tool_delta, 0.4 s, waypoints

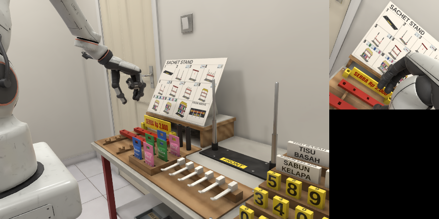R -162 171 1015, 8 99 6, 80 -10 59, 36, tips 21 38 176, 33 95 178, 9 95 178, -14 57 94, -30 56 84. Base. Camera 376, -1 22 97, 100 7 0

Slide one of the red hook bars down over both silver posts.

R500489601500500500501t500500500i500500500m500500500l500500500
